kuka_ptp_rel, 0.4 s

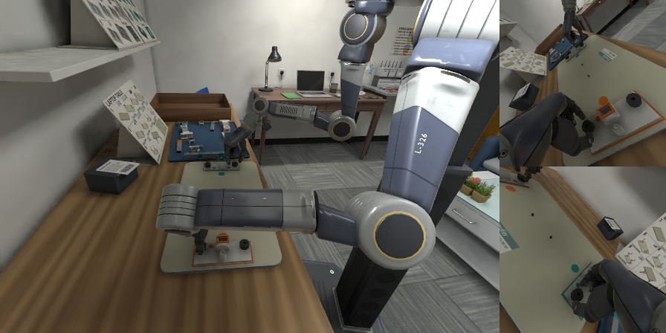R joints 39 1 -27 90 27 -64 -48, 451 -203 845, 0 -1 -100, 86 50 -1, 18, tips 15 24 124, 15 70 126, 7 43 73, -10 41 65, -22 39 59. L joints 54 33 -62 65 66 -76 -82, 472 221 845, 0 0 -100, -25 97 0, 18, tips 16 -24 124, 15 -70 126, 6 -43 73, -9 -40 66, -21 -39 59. Torso joints 709. Base. Camera 339 600 1298, 5 -86 -51, -99 -9 5

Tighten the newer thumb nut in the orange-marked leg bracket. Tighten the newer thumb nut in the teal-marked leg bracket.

R: PTP_REL {A1 0.06, A2 20.35, A3 -7.83, A4 -20.15, A5 20.42, A6 -22.09, A7 -39.53}
R: GRIP(17.9)
R: SET_ring({ring_x 0.0, ring_y -1.1, ring_z 0.3})
L: PTP_REL {A1 12.62, A2 -23.55, A3 1.24, A4 19.65, A5 -36.15, A6 15.31, A7 43.60}
L: GRIP(17.8)
